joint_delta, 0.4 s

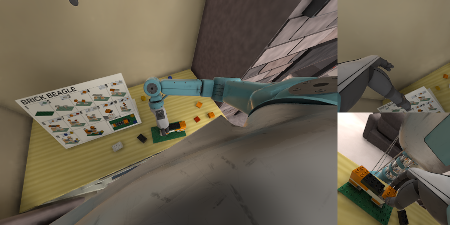R joints 46 29 -64 100 84 -100 -99, 303 -119 814, 0 0 -100, -95 31 0, 25, tips 15 26 124, 23 66 125, 6 66 125. L joints 103 -9 -44 67 37 -115 50, 542 -31 1264, 0 0 -100, -100 0 0, 96, tips 15 12 123, 21 -106 124, 4 -106 125. Torso joints 320. Base. Camera 118 -34 1356, 40 -25 -88, -53 -85 0

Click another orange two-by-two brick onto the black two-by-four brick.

R499499500496500501496485t502528490i498486496m499485494
